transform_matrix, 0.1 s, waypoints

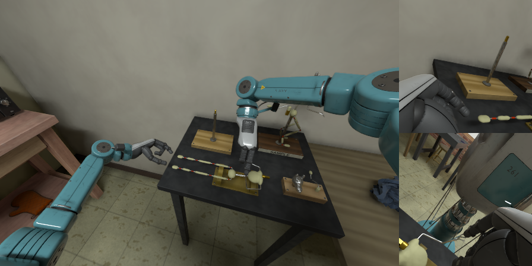R 459 -194 994, -5 -4 -100, -93 37 4, 18, tips 16 42 125, 21 100 126, 4 50 126. L 567 81 915, -32 -81 -50, -93 36 0, 28, tips 16 -17 125, 15 -76 125, 6 -43 74. Base. Head -6 40. Camera 151 -9 1379, 76 -8 -64, -10 -99 0
right matrix: -0.365 -0.929 -0.055 0.459 -0.929 0.367 -0.035 -0.194 0.053 0.038 -0.998 0.994; gripper: 0.018; thumb: 0.016 0.042 0.125; index: 0.021 0.100 0.126; middle: 0.004 0.050 0.126
left matrix: -0.177 -0.932 -0.315 0.567 -0.466 0.361 -0.808 0.081 0.867 0.004 -0.498 0.915; gripper: 0.028; thumb: 0.016 -0.017 0.125; index: 0.015 -0.076 0.125; middle: 0.006 -0.043 0.074
base: 0.000 0.000 0.000
head: -0.105 0.697

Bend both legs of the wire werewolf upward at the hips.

right matrix: -0.376 -0.925 -0.052 0.459 -0.926 0.377 -0.028 -0.194 0.046 0.038 -0.998 0.972; gripper: 0.016; thumb: 0.015 0.043 0.125; index: 0.021 0.099 0.125; middle: 0.004 0.050 0.125
left matrix: -0.177 -0.932 -0.315 0.568 -0.466 0.361 -0.808 0.081 0.867 0.004 -0.498 0.915; thumb: 0.016 -0.017 0.124; middle: 0.006 -0.043 0.075
head: -0.102 0.696
